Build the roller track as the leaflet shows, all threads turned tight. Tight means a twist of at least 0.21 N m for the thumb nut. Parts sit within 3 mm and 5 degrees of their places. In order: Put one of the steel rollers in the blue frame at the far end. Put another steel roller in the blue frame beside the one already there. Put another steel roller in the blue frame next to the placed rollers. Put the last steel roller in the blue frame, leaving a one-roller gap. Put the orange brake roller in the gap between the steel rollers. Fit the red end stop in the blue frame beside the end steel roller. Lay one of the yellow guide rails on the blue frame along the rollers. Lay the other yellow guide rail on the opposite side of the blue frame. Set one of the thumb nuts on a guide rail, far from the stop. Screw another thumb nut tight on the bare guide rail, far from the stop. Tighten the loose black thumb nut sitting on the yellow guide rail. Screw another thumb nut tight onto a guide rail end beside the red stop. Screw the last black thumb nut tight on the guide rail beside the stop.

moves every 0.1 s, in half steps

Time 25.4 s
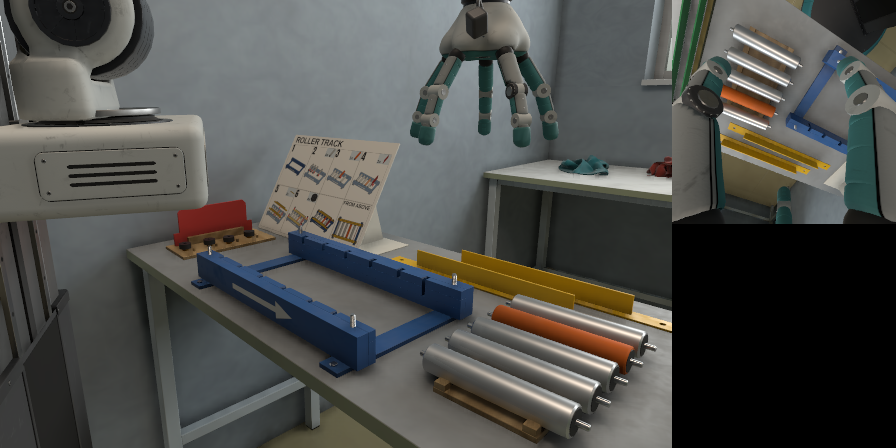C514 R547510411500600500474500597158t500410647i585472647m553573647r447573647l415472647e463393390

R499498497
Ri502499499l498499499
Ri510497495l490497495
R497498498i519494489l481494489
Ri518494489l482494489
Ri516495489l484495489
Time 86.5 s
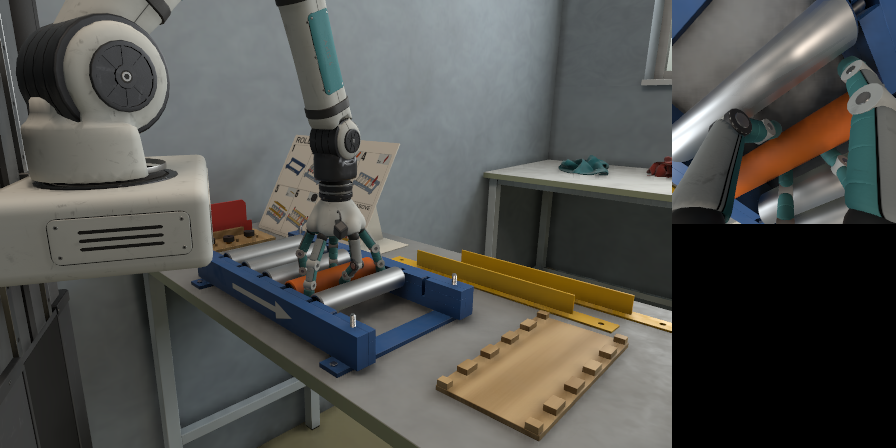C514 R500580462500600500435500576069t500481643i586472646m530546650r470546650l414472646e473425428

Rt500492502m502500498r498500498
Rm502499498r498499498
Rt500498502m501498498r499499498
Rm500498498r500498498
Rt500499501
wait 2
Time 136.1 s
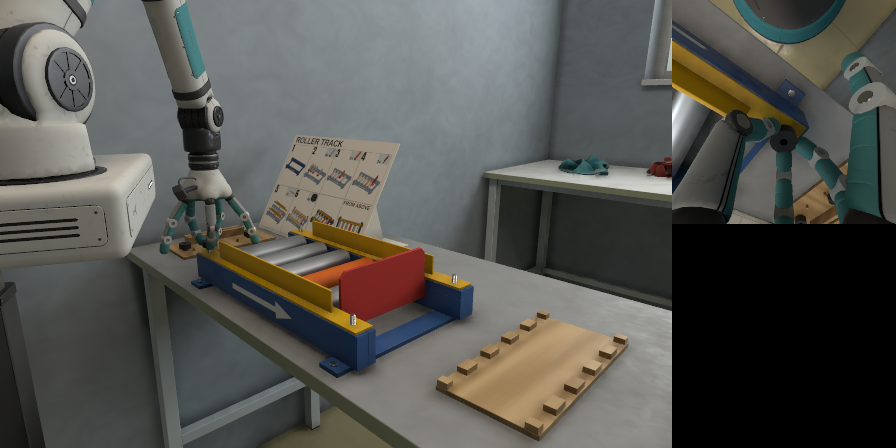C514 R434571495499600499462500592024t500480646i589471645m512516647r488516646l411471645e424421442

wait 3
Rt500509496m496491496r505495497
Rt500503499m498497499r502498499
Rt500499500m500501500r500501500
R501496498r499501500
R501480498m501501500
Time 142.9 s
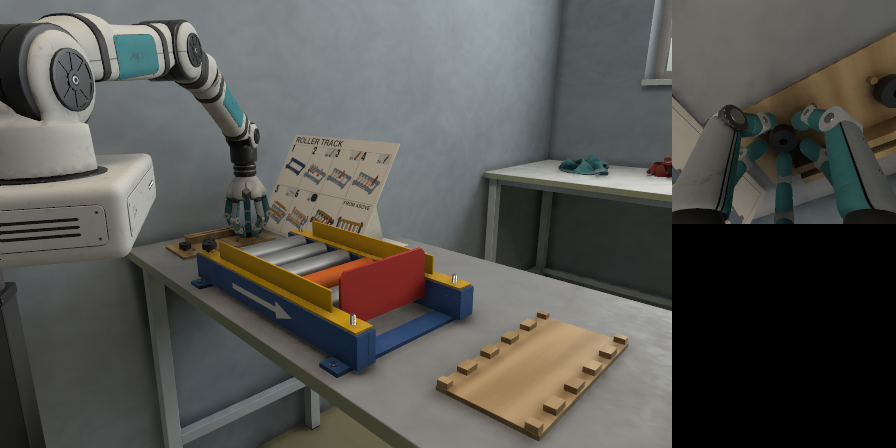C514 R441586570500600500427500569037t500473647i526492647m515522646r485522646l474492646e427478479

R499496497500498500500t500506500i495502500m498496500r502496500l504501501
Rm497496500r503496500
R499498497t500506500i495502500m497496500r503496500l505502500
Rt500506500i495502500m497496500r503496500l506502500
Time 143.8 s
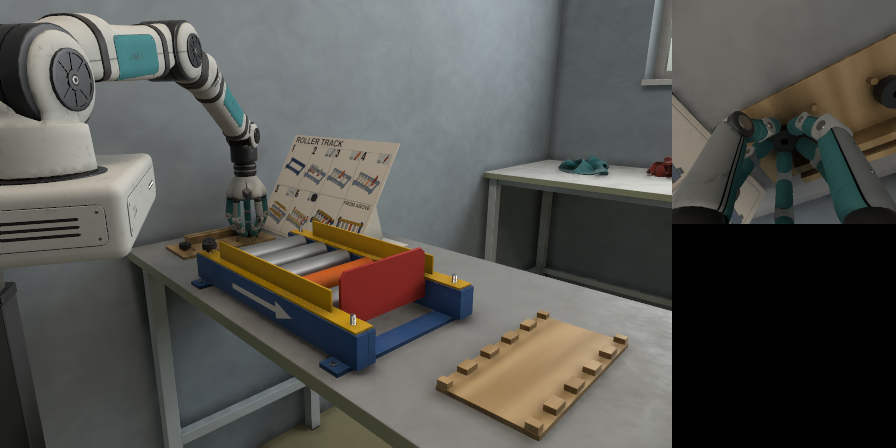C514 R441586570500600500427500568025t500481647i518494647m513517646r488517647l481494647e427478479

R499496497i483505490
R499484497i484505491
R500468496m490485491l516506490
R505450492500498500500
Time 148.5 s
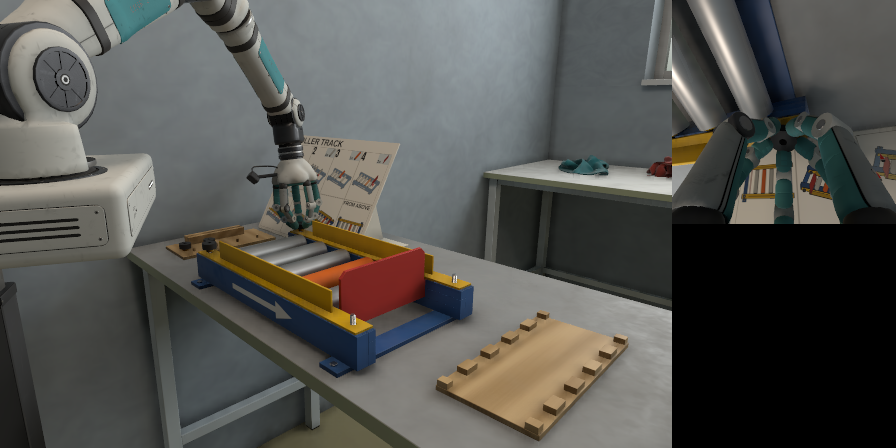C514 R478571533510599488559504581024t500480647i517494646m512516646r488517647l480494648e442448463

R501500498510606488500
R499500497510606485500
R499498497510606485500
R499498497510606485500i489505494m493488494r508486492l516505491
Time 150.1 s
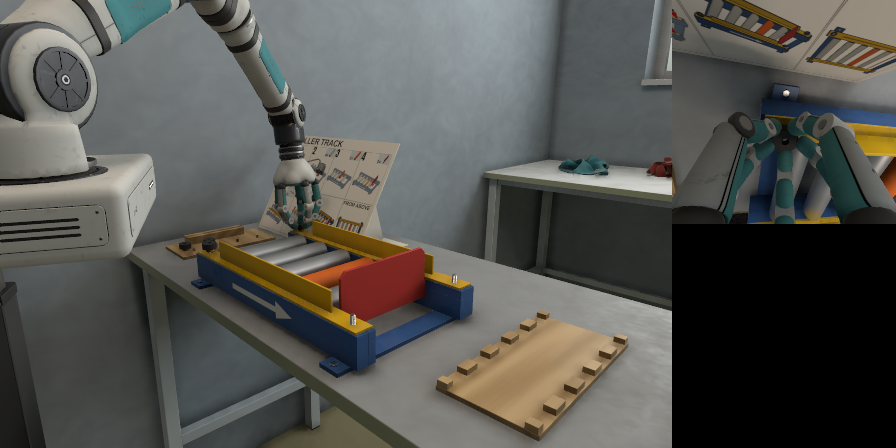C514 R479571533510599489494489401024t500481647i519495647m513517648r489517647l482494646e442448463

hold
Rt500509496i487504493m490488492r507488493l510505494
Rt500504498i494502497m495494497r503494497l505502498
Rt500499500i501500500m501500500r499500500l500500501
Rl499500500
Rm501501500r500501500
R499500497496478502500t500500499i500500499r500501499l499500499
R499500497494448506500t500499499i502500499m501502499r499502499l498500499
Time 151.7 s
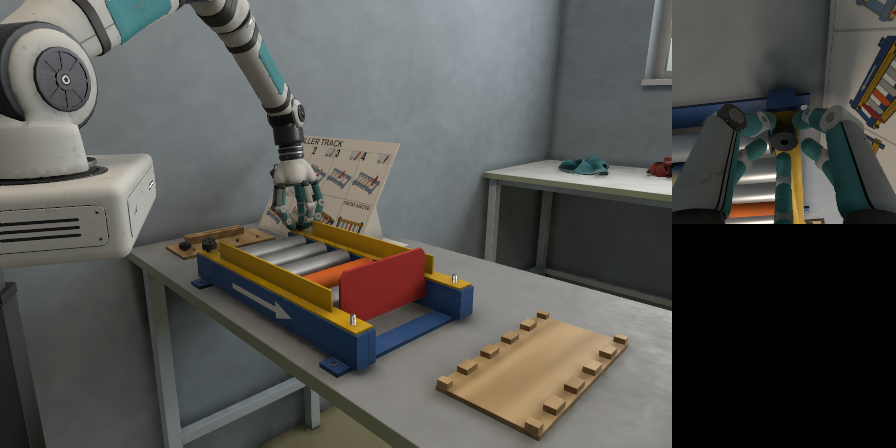C514 R479571533510599488596487476039t500472647i527492647m517523647r483521646l473492646e442448463

R499498497490396512500
R499498497490396512500
R498496499490398512500
R498496499490398512500
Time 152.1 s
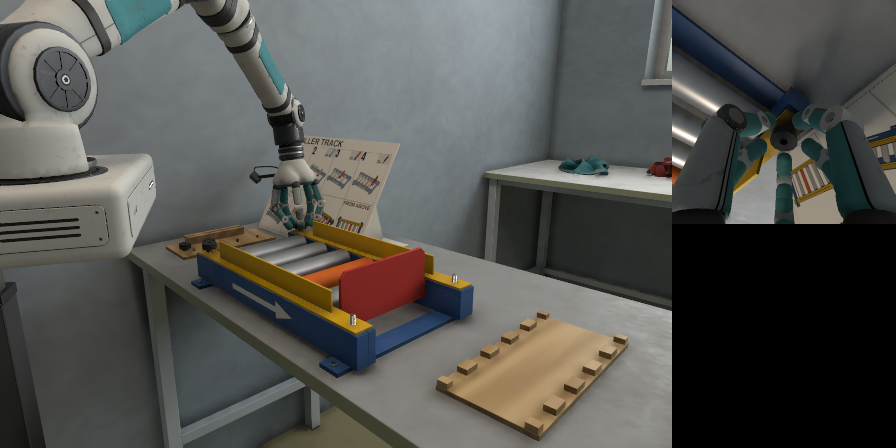C514 R479571533510599488587497550039t500472647i527492647m517523647r484522646l474492647e442448463

R499498497490398512500
R499498497490396512500
R498498496490396512500
R499498497490398512500
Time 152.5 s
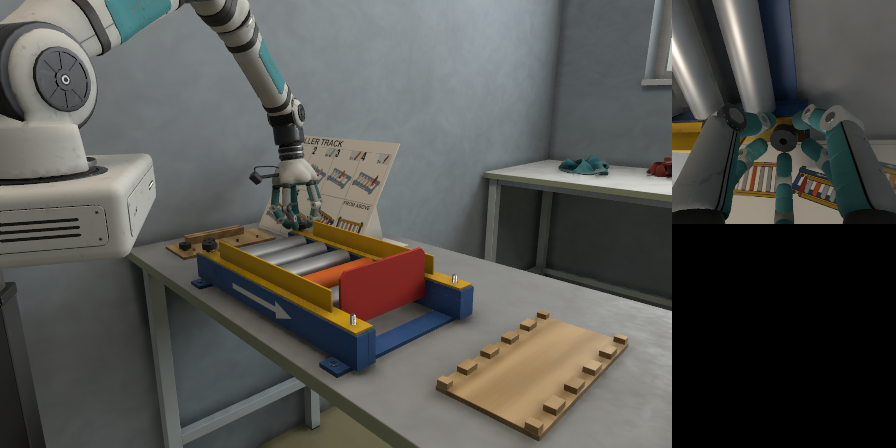C514 R479571533510599488528509596039t500472647i527492647m517523647r484522646l474492646e442448463

R499498497488398511500
R498498499488396511500
R497498498490396512500
R498496496490398512500
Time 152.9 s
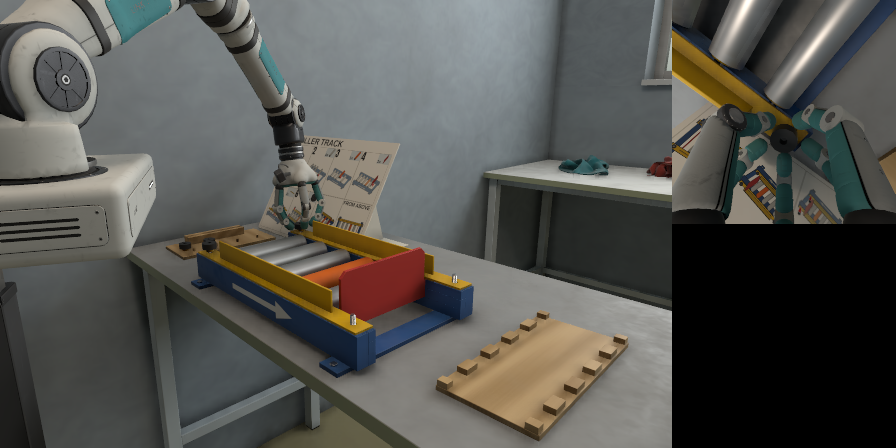C514 R479571533510599488453516587039t500472647i527492647m517523647r484522646l474492646e442448463

R499496497490398512500
R498498499490396512500
R499498497490396512500
R499498497490398512500
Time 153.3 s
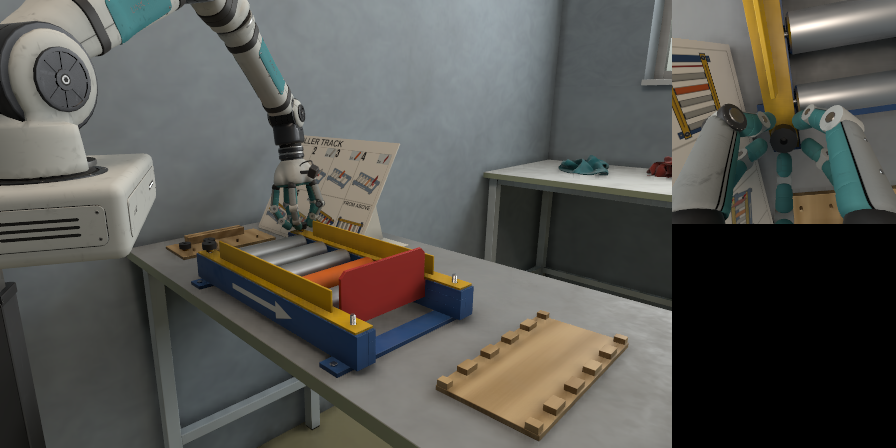C514 R479571533510599488405513529039t500472647i527492647m517523647r484522646l474492646e442448463

R499498497490398512500
R498498499490398512500
R498498499490396512500
R498498496490396512500
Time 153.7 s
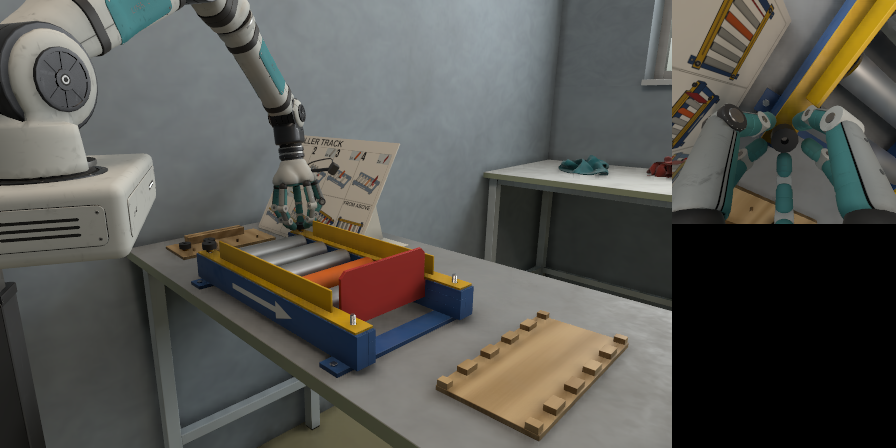C514 R479571533510599488411503454039t500472647i526492646m517523647r484522646l474492646e442449464

R500500496491406511500
R499498497494420510500
R498498499496444507500
R498496499498474503500
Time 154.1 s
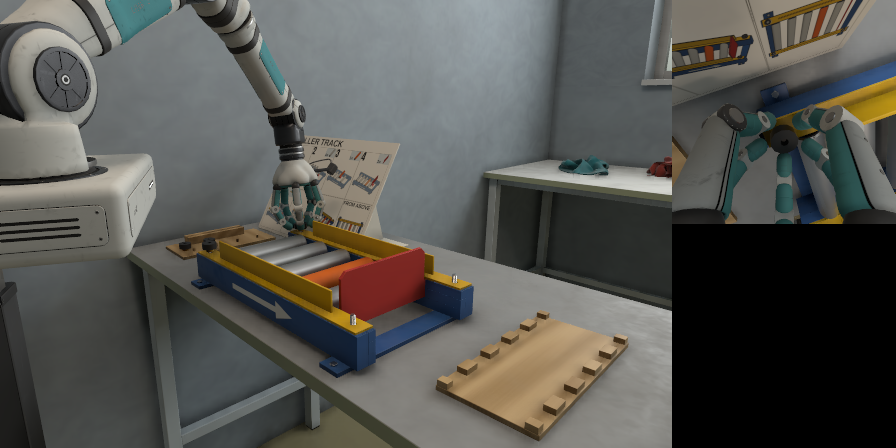C514 R479572533510599488451494413039t500472647i526492646m517523647r484522646l474492646e442449463

hold
hold
hold
Rt500504500i497501500m497497500r501498501l503501500
Rt500505500i496501500m496495500r502497501l505501500
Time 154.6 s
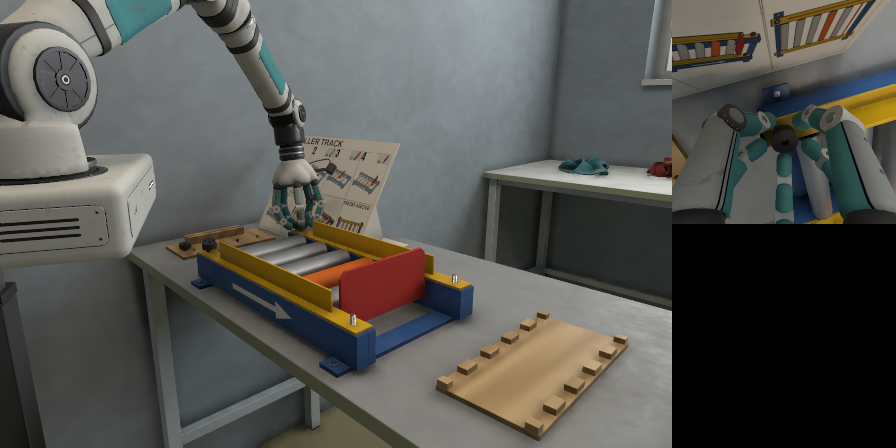C514 R479571533510599488454494412039t500473647i526492646m516522647r484522646l474492647e442449463

Rt500505500i495501500r502496500
R498498496501504498500t500505500i495501500m497495500r503495500l505502500
R499498497503528495500t500505500i495501500m496495500r503495500l505502500
R499498497506556494500t500505500i495502500m496495500r503496500l505502500
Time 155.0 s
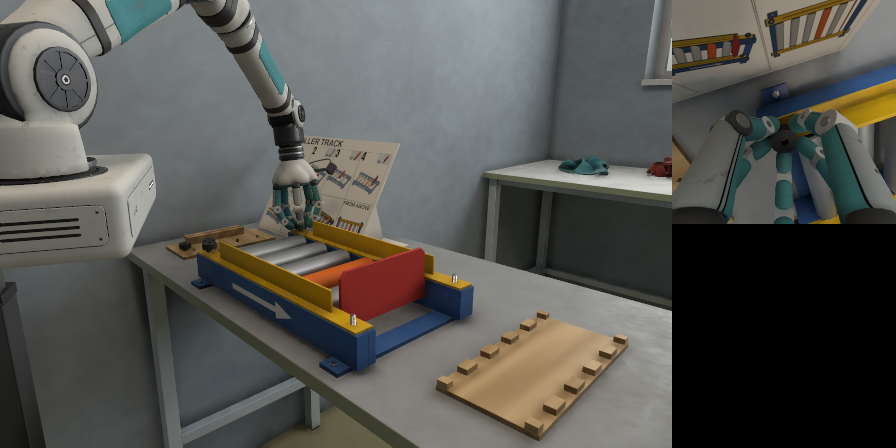C514 R479571533510599488446495416027t500479647i521492647m513517648r487518647l479494647e442449463

R499498497508580491500t500500499i500501500m499499499r504495500l501500500
R499498497510592488500t500503498i496502498m496495497r503497498l505501498
R498500496508578491500t500507496i491504495m493491494r505493495l510502495
R499500497506552494500t500511495i486505492m490488492r507489492l515504492
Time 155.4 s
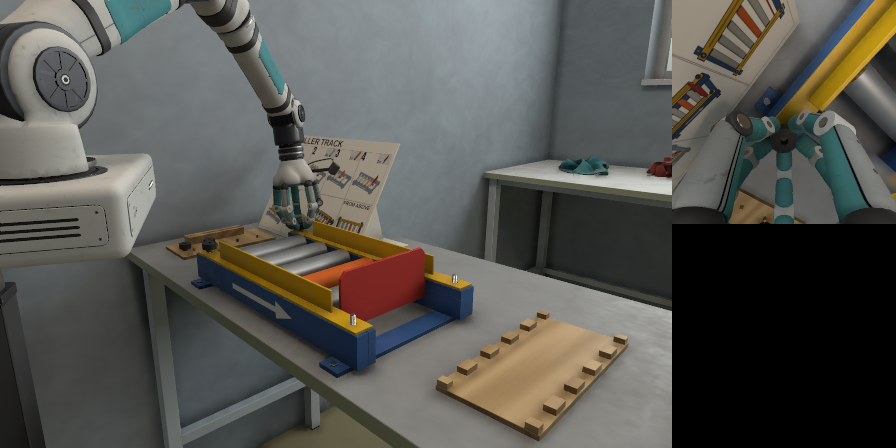C514 R479571533510599488408504460024t500479647i520493647m513515647r489516647l480494647e442448463

R499498497503538495500i488504493m490490493r506491494l514503493
R499498497503534495500t500508497i491503496m492492495r505493496l511502495
R498498499503534495500
R499496497503536495500t500508496i491502496
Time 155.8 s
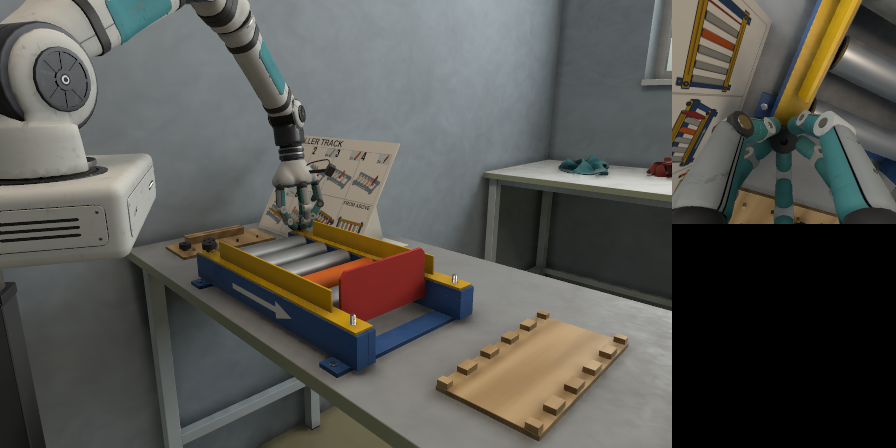C514 R479572533510599488401508486023t500480647i520493647m512515647r488516646l480495647e442449463

R499498497507552493500i490503495m492492495r505492496l512502494
R499498497509580489500
R499498497509584489500t500509495i489503494m491492494r506492495l513502493
R499498497507562493500t500510495m491491494r507491495l514502493
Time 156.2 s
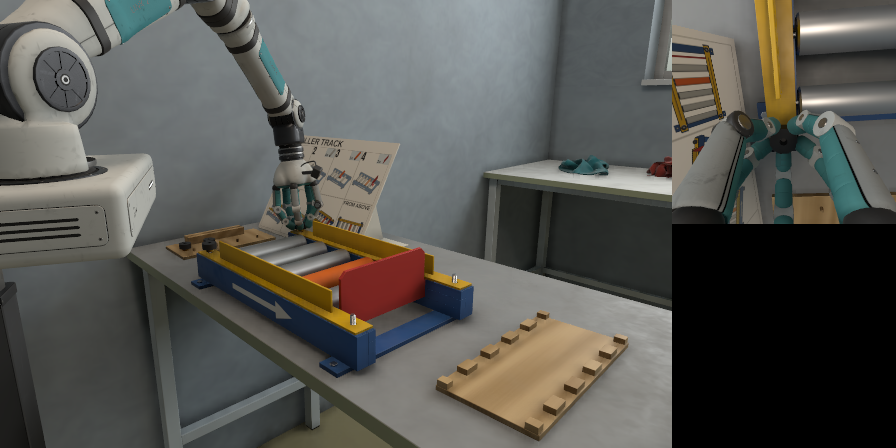C514 R479572533510599488408513536023t500480647i519493646m512515646r488515646l480494647e442448463

R499498497504542493500i488503494r507491494l515502492
R499498497503534495500t500512494i487503494m490491494r508490494l516503491
R499496497503534495500
R499496497503534495500
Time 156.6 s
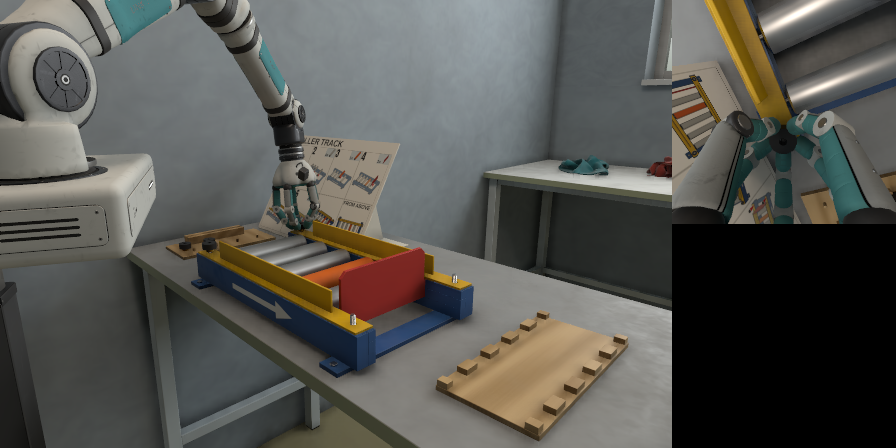C514 R479572533510599488422515561023t500480647i519493646m512515646r488515646l480494647e442449463

R499498497504542493500
R499498497506568490500
R499498497510594488500l517502491
R499498497511604486500
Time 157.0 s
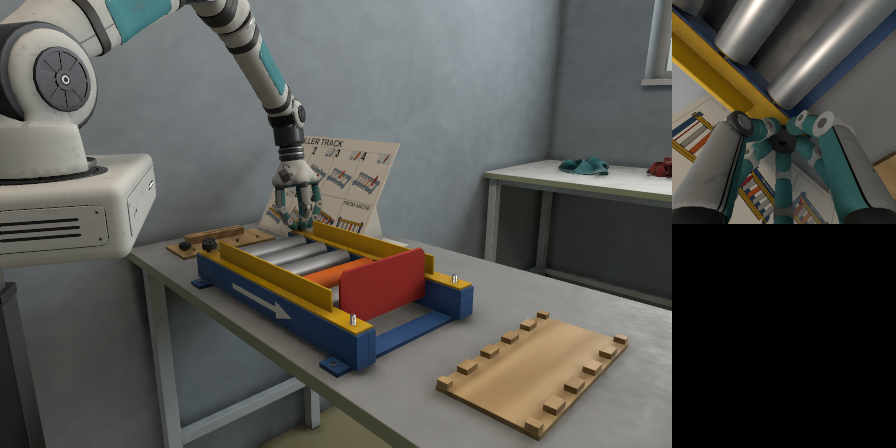C514 R479572533510599488461515591023t500480647i518493646m511515646r488515646l480494647e442449463

R499498497511604486500
R499498497510604485500i488502494m491492495
R499498497509606487500
R499498497509606487500
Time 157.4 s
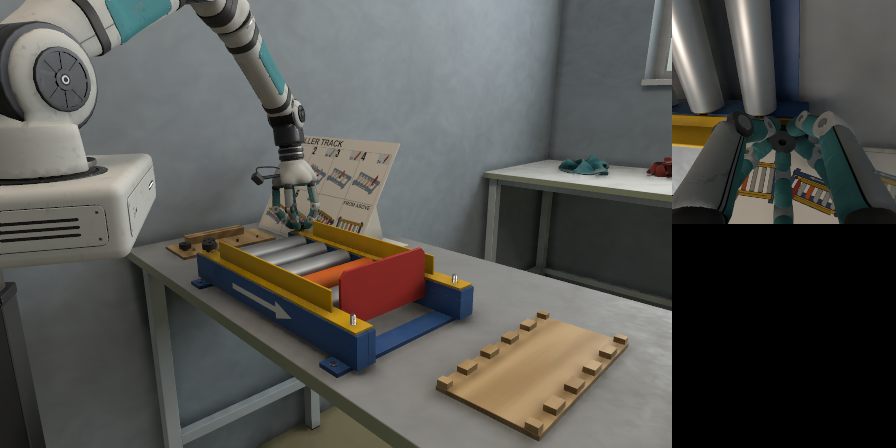C514 R479572533509599488546507588023t500480647i518494645m511515646r487515647l480494647e442449464

R500498496511604486500i489501495m492491495r509489492
R500498496510604485500
R499498497510606485500i490500496m492491495l519502490
R498498496510606485500
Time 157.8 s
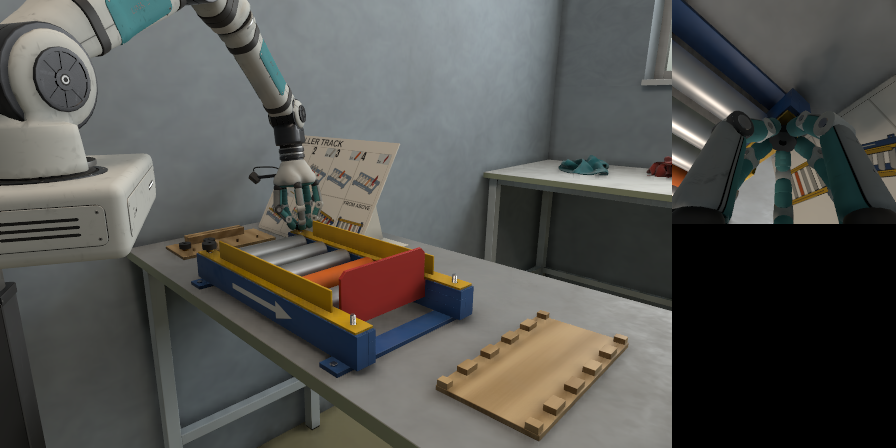C514 R479572533510599488592496540023t500481646i518494645m511515647r487516647l480494647e442449464

R498498496511604486500
R498500496510604488500
R498500496509606487500
R499500497509606487500
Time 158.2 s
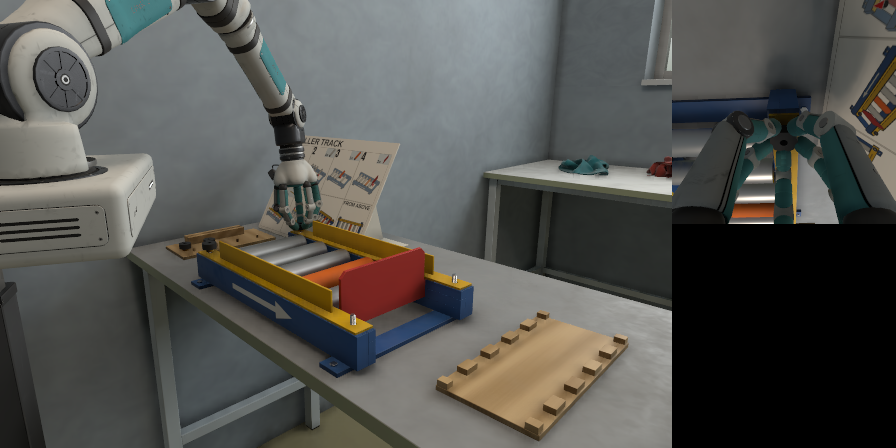C514 R479572533509599488592487464023t500481646i519494645m512516647r488516647l480495647e442449463

R499500497510604485500
R498500496510604485500
R498500496509606487500
R499500497510600488500
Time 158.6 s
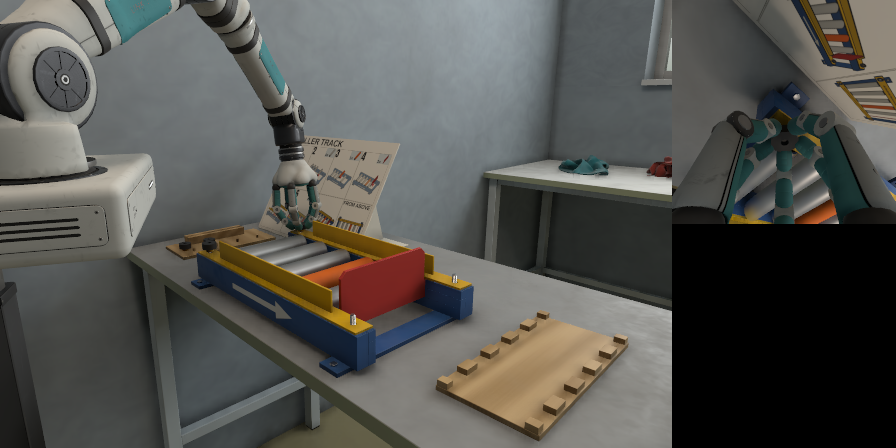C514 R479572533509599488539485409023t500482646i519494646m512516648r488516647l481495646e442449463

R499500497508582488500i488500495m489490492r509488492
R499498497505560492500
R499500497502530497500
Rt500508496i489500495m490491493r507490493l515499492
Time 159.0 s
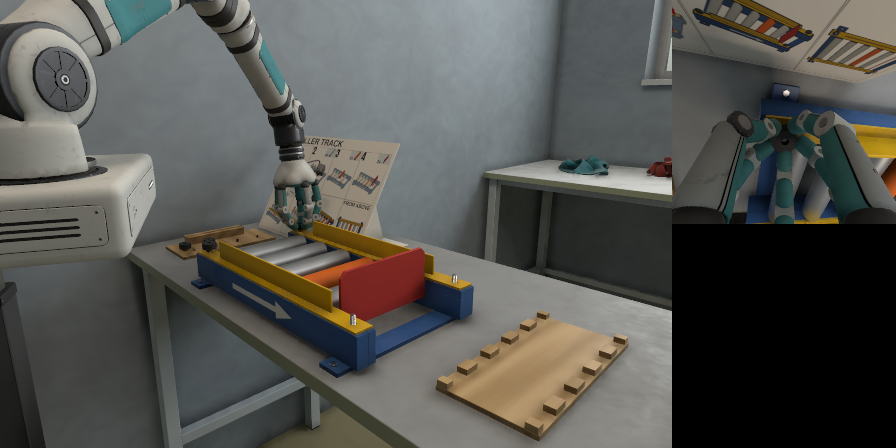C514 R479572533509599489494489401023t500481646i520493646m512516648r489516646l481496646e442449463

R499498497498500499500t500509496i488500495r508489493l516500492
Rt500510495i487501494m489490492
Rt500509496i489500495m490491494r507490494l515499493
Rt500505497i493500497m494495496r504494496l509499496
Rt500501500i499500500m499499500r501499500l502500500
Rt500499500i501500500m500501500r500501500l499500500
Rm500501500
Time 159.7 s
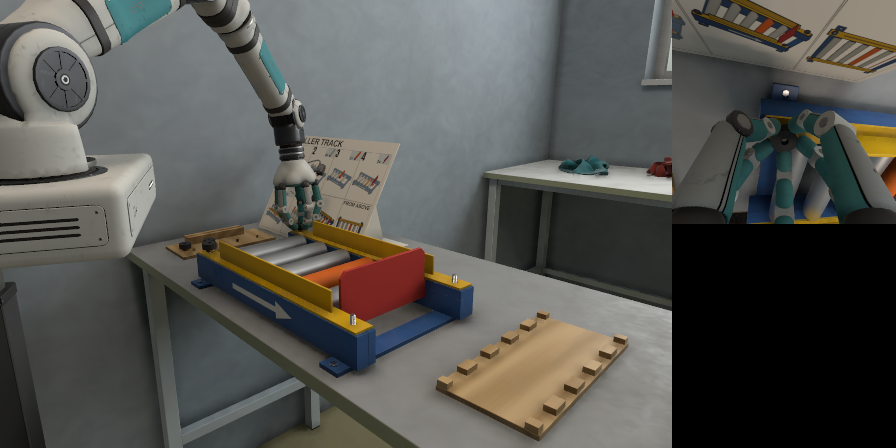C514 R479572533510599488494489401025t500480646i521493647m513517648r488517647l480495647e442449463

R499500497497490501500t500499499i501499499m500501499r500500499l500499499
R499500497495464504500t500499500m501501500r500501500l500499500
R498498496493436507500t500496500i504498500m503503500r498503500l497498500
R498496496492414509500t500493500i506498500m504506499r496506499l493497500
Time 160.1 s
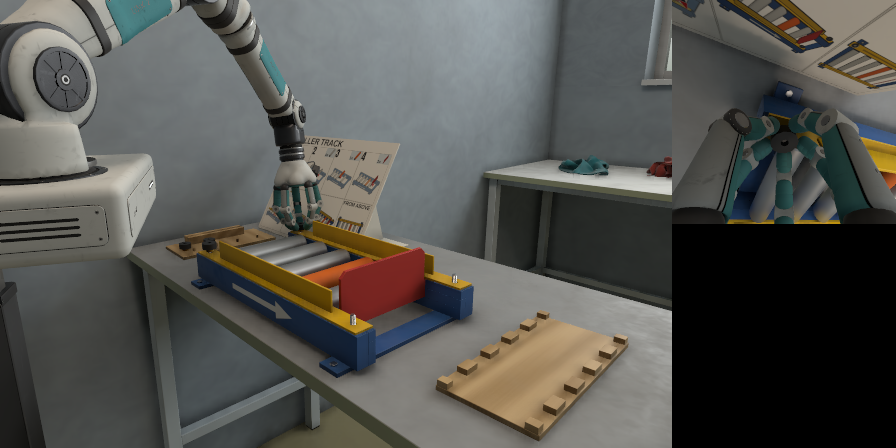C514 R479572533510599487519486403029t500478646i522492646m514518648r487519647l479494646e442449464

R498496499491402511500t500492500i504499500m503505499r496505499l494497500
R498496499490396512500t500496500i502500500m501503499r498503500l497498500
R498496499489394514500
R499496497490396512500t500501500
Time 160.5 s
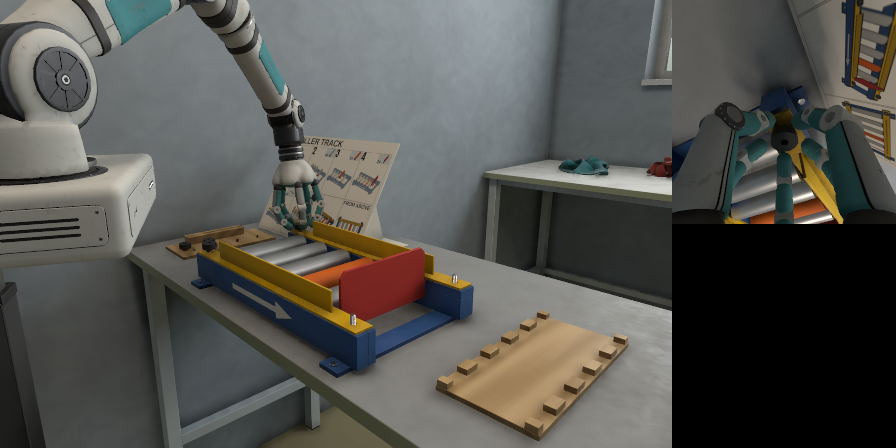C514 R479572533510599487587485452040t500472646i526491646m516523647r484523646l474492646e442449464

R499496497490396512500r500499500
R499496497490396512500
R499498497489396514500
R499498497489394514500
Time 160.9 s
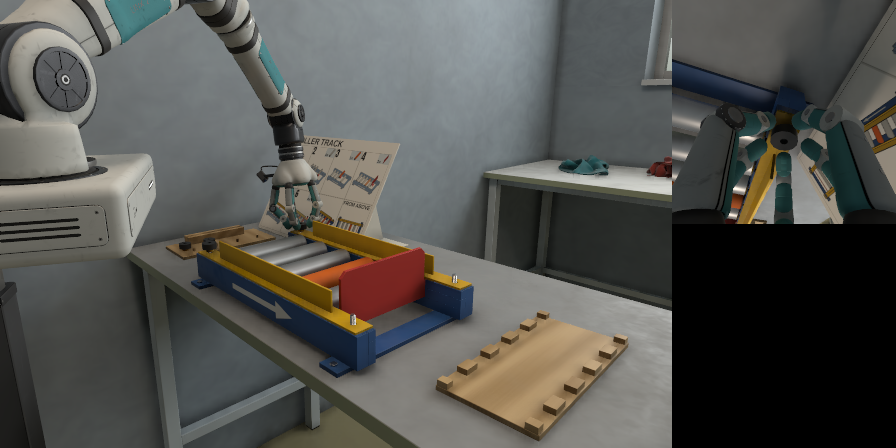C514 R479571533510599488598492518039t500472646i526491646m516523647r484522646l474492646e442449464

R498498499490394512500
R498498499490396512500
R498498496490396512500
R499498497490396512500
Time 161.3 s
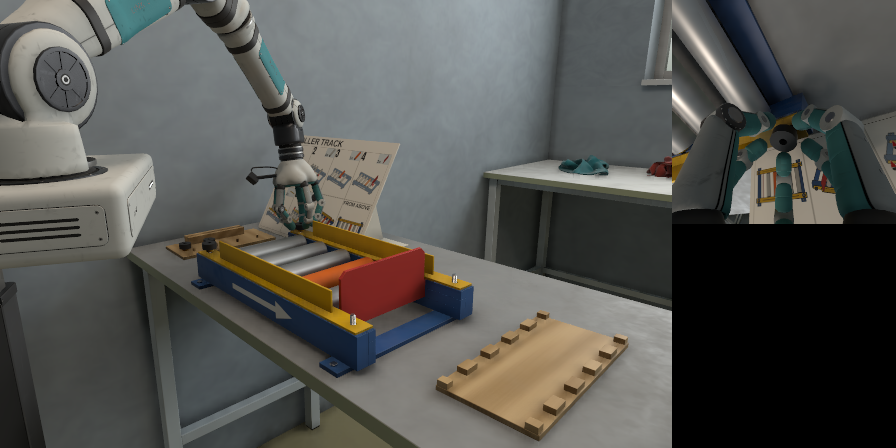C514 R479572533510599488557504582039t500472646i526491646m516523647r484522646l475491646e442449463

R499496497490396512500l499500501
R499498497490394512500
R499498497490394512500
R499498497490396512500
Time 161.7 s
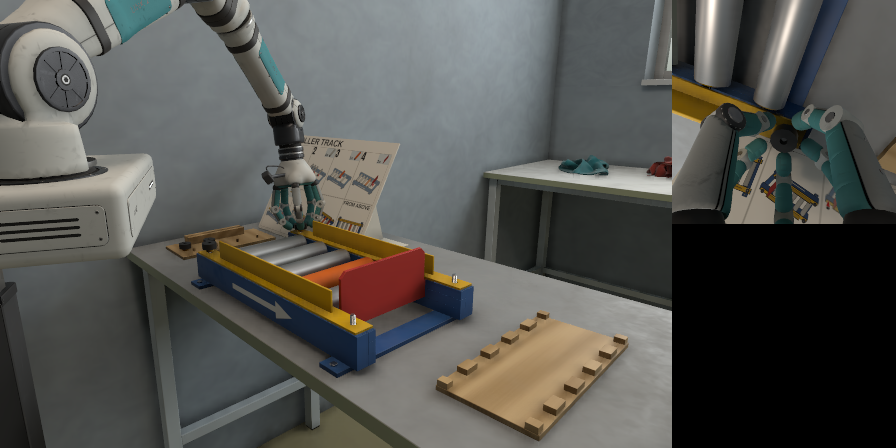C514 R479571533510599488482513598039t500472646i526491646m516523647r484522646l474491647e442448463

R498498499488396511500
R497498498488396511500
R497498498490394512500
R499496497490394512500
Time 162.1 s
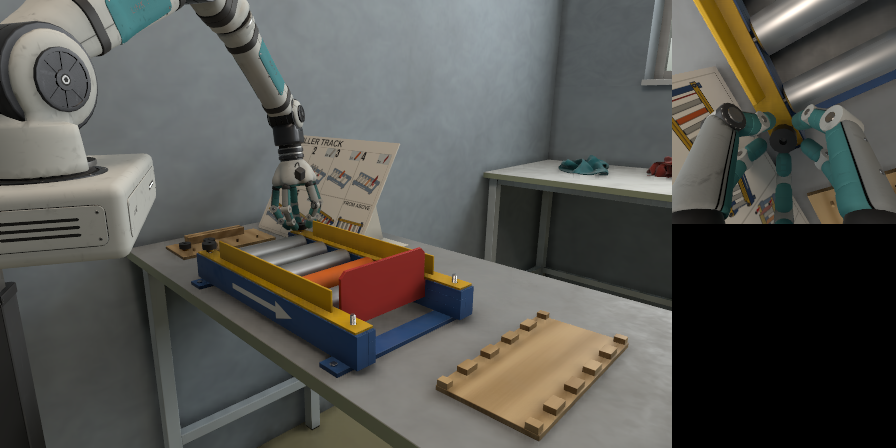C514 R479572533510599488418515556039t500472646i526491646m516523647r484522646l474491647e442449463

R499496497490396512500
R499498497490396512500
R499500497490396512500
R499500497490396512500
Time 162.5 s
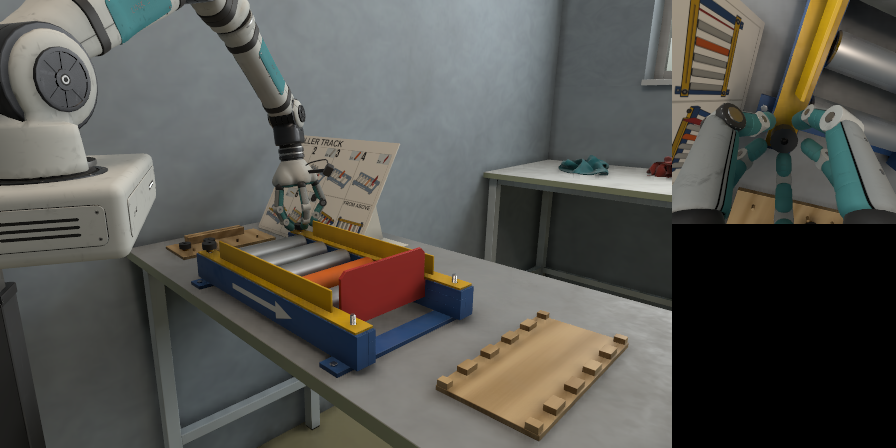C514 R479572533510599488402508482039t500472646i526491646m516523647r484522646l474491647e442449463

R498498499490396512500
R499498497490398512500i501498501
R499498497491412511500
R499498497493430507500
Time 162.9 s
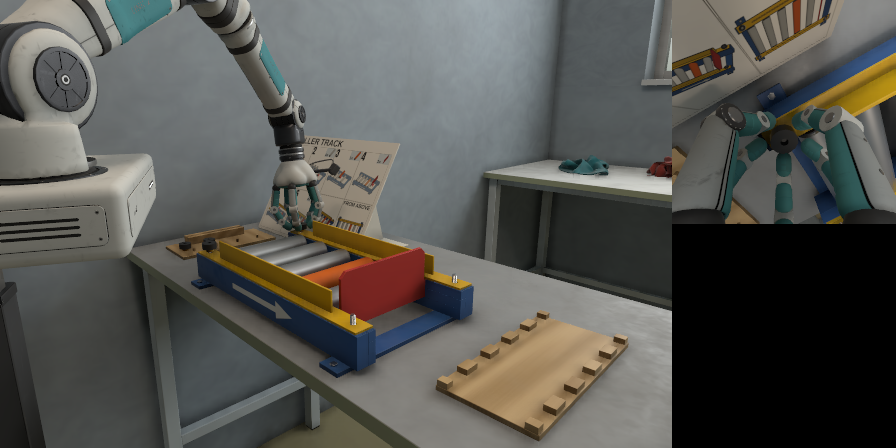C514 R479572533510599488439496421039t500472646i526492647m516523647r484522646l474491647e442449464

R498496499497460505500
hold
R499496497
hold
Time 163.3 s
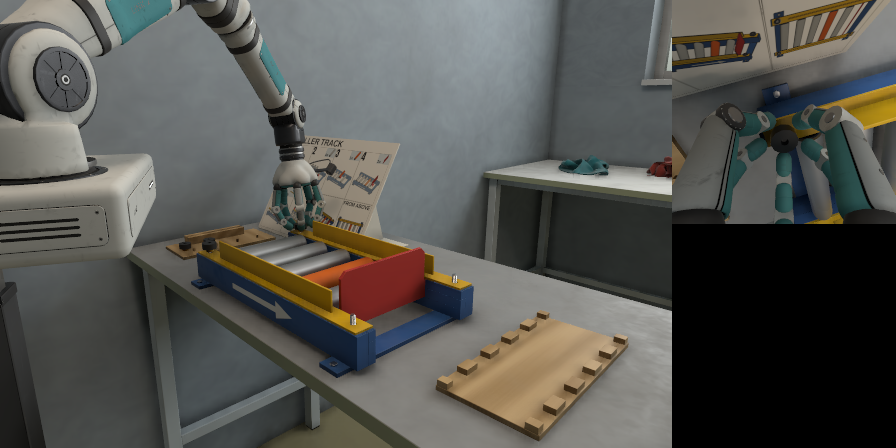C514 R479572533510599488454494412039t500472646i526491647m516523647r484522646l474491647e442449464

Ri498501500m499498500r501499501l502501500
Rt500504501i495502500m497495500r503497501l505502500
Ri495502500r503496500l505502500
Rt500505501i495502500m497495500r504495500l506502500
R498498496501504498500t500506500i494502500m496495500r504495500l506502500
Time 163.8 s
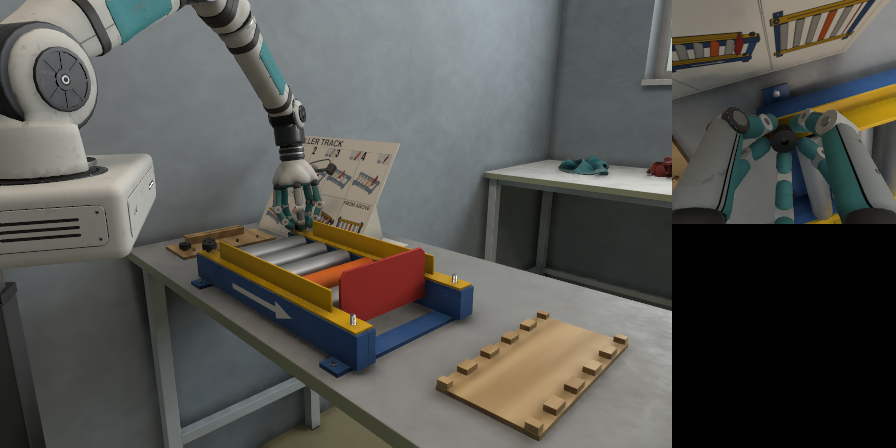C514 R479572533509599488454494412030t500476647i522493647m513518647r487518647l478493647e442449463

R498498496503528495500t500506500i494502500m496495500r503495500l506502500
R498498499507556493500t500502499i499500499m498497499r500499499l501500499
R498500499508580491500t500505497i494502496m496495496r504494496l507502496
R499500497509596489500t500508495i488504493m493491493r507489493l512503493
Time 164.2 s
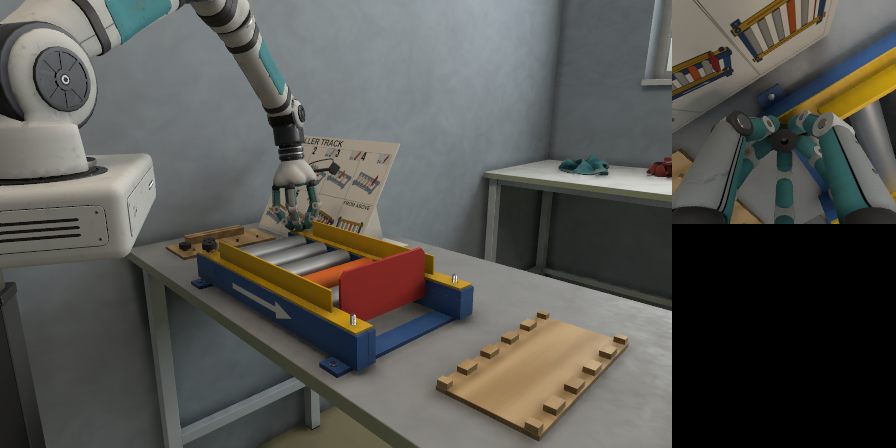C514 R479572533510599488425500434026t500478647i520493647m512516647r488517647l480494647e442449463

R499498497510602488500t500511494i485506492m490488492r509486492l515504492
R499498497511604486500m491489493r508487493
R498496499511606486500r507487493
R498496499511606486500i487507493m492490494
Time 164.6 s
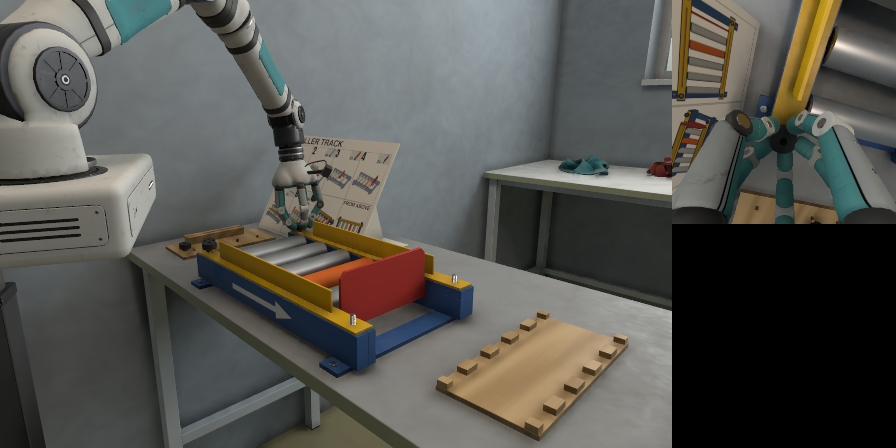C514 R479572533510599488401511505023t500479647i519493647m511515646r489516646l481494647e442449463

R499496497511604486500m492491494r506487493l515504492
R499496497511604486500
R501496498511606486500
R501498498511606486500
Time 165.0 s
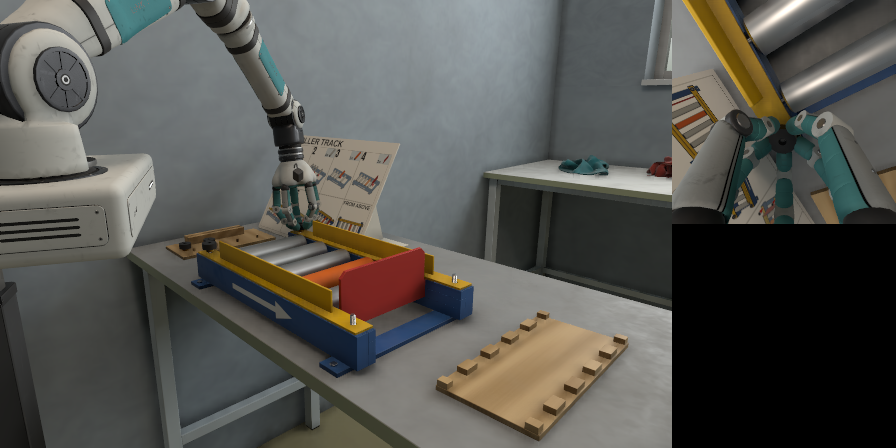C514 R478572533510599488442515580023t500479647i518493646m511514645r489516646l481494647e442449464

R499498497511604486500
R499496497511604486500i489508493m494492495r506487493l516503491
R500498496510606488500
R500498496509606487500
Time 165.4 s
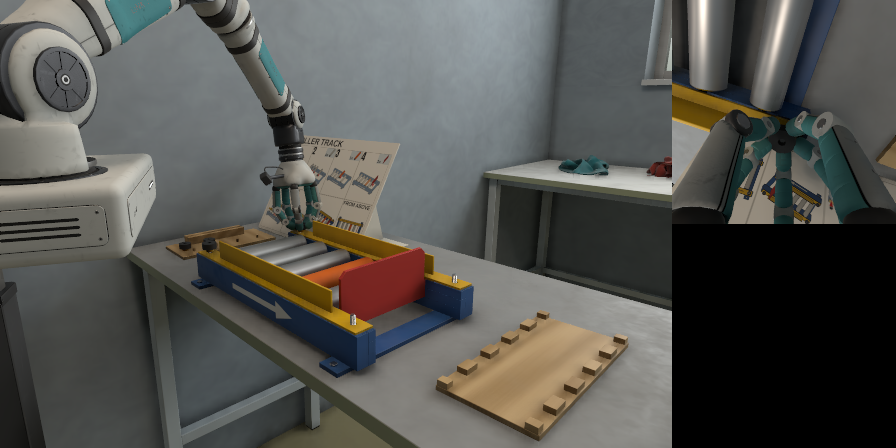C514 R478572533509599489507511599023t500479647i517494645m510515645r488516647l480493647e442449463

R500496496510604485500i490507495m495491496l517504490
R500498496510604485500
R500498496511606486500r508486491l518504490
R500498496509606487500
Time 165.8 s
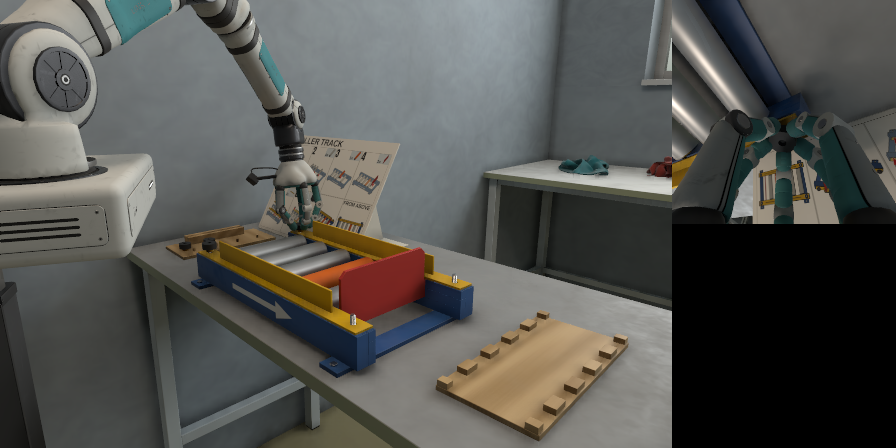C514 R479572533510599489575500566023t500480646i517494645m510516646r488516647l480493647e442449463

R500498496509604487500
R499498494509604487500
R499498494510606485500
R498498496510606485500i491505496m495489494r507484491l517504490
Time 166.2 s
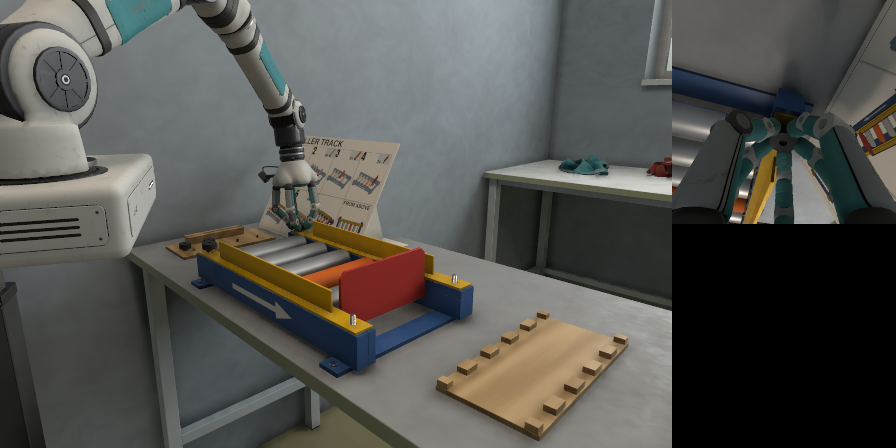C514 R479572533510599488599490494024t500480646i517495645m510516646r488517647l481494647e442449464

R498498496509604487500
R499498494510604488500
R499498494510606488500
R498498496509606487500i490505495m493488493l516504491
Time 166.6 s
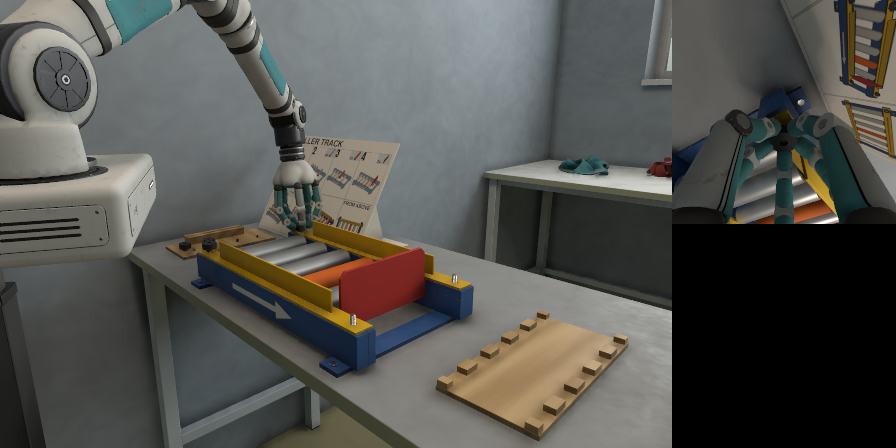C514 R479572533509599489565486426024t500481646i518495646m511517647r488517647l481495646e443449463

R498498496509604487500
R498498496509592487500
R498498496506576490500
R498498496504548493500
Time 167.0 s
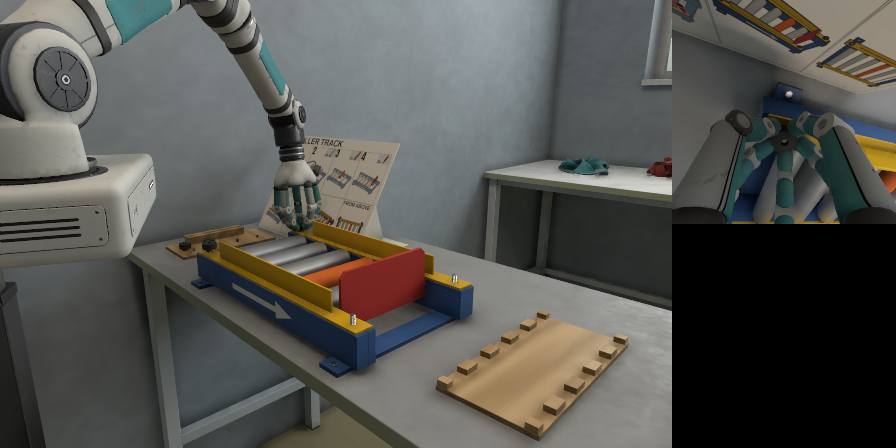C514 R479572533509599489503488401024t500481646i519495646m512517647r489517647l482495646e442449463

R498498496500520496500t499508497
hold
hold
Rt500505497i492504496m494492495r504489494l510502495
R499498497500500500500t500501499i498501499m499498499r501497499l502501499
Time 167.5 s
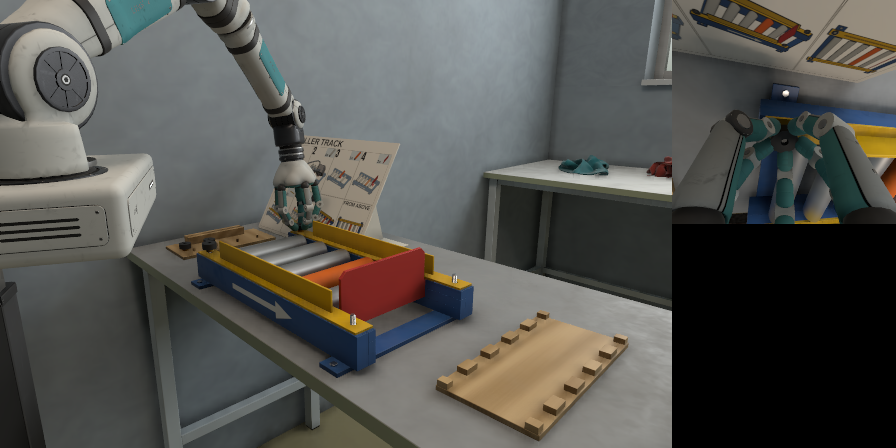C514 R479572533510599488494489401024t500480646i519494647m512516647r489517647l482495646e442449463

Rt500499500i501500500m500501500r500501500l499500500
R499498497498496499500m501501500r499501500
R498500496496472502500t500499500i501500500
R498500496494446506500t500499500m501501500r499500500l499500500
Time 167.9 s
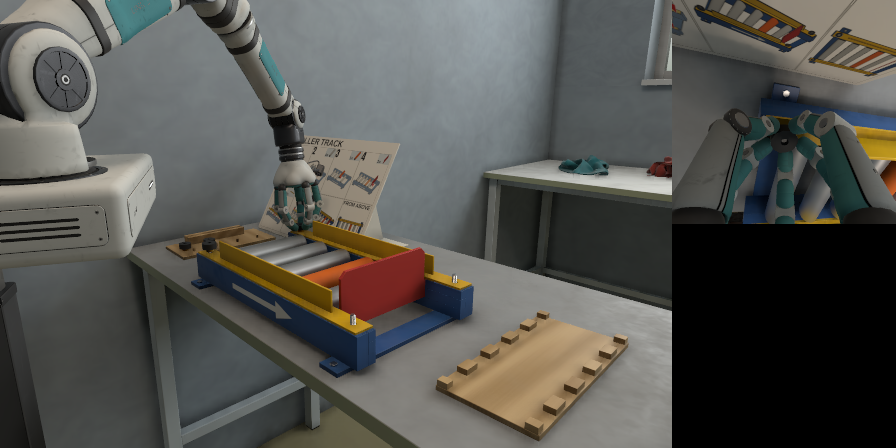C514 R479572533510599488502488401028t500478646i521494647m513518648r488519647l480494646e442449464

R499498497492422509500t500496500i503499500m502503500r498503500l497499500
R498496499490404512500t500494500i506497499m504505499r496505500l493498500
R498494499490398512500t500495500i507497499m503504499r496504499l493498500
R498494499490398512500t500498500i504498499l496498500
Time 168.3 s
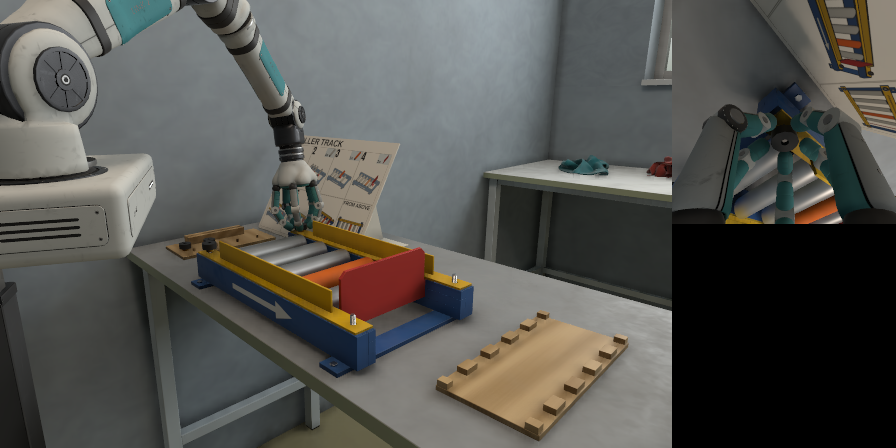C514 R479572533510599488570484431038t500472646i526492646m516522647r485522647l474492646e442449464

R499496497490396512500i501499500m501501500
R499498497490396512500r499500500
R499498497490398512500
R501496498490398512500
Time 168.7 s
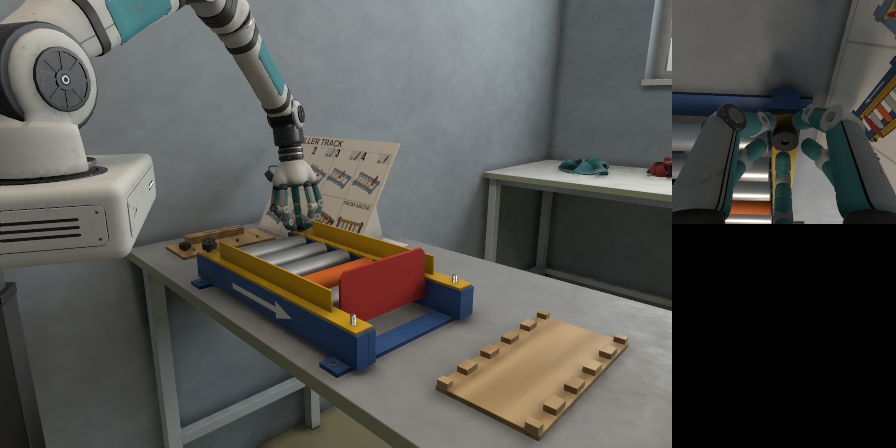C514 R478572533510599488599489490038t500473646i526491646m516523647r484521646l474491646e442449464

R501498498490396512500
R498498499490396512500
R497498498490396512500
R498496496490398512500
